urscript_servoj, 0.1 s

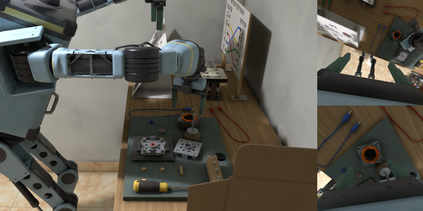R joints 121 28 -108 81 99 -77 -3, 571 -161 106, 0 1 -100, 82 -57 -1, 96. L joints 130 13 -71 80 -77 115 -108, 482 46 375, 0 0 -100, 0 -100 0, 110. Torso joints 434. Base. Camera 233 -1248 734, 18 86 -48, 98 -19 3
servoj([2.1118, 0.4806, -1.8818, 1.4218, 1.7307, -1.3356, -0.0581]) # right
rq_move(32) # right
servoj([2.2616, 0.2314, -1.2329, 1.4005, -1.3505, 2.0015, -1.8772]) # left
rq_move(0) # left
set_torso([0.434])
set_base([0.000, 0.000, 0.0000])

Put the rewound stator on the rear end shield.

servoj([2.0613, 0.4277, -1.8787, 1.3372, 1.7102, -1.3113, -0.1210]) # right
servoj([2.2618, 0.2310, -1.2324, 1.4016, -1.3498, 2.0013, -1.8754]) # left
